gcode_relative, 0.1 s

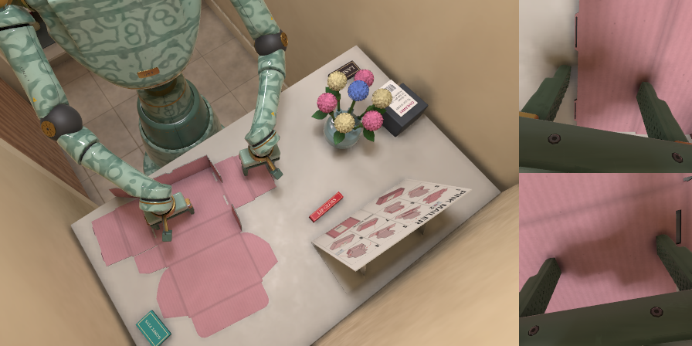R 505 -60 15, 0 0 -100, 13 -99 0, 100. L 431 224 15, 0 -8 -100, 3 -100 8, 70. Base. Camera 859 106 1148, -34 10 -94, 31 95 -1

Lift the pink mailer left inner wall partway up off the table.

T1 G91 G1 X0.0 Y0.0 Z0.0 A0.0 B0.0 C0.0 S100.0
T2 G91 G1 X0.6 Y-5.2 Z-0.7 A0.0 B-0.1 C0.0 S69.6
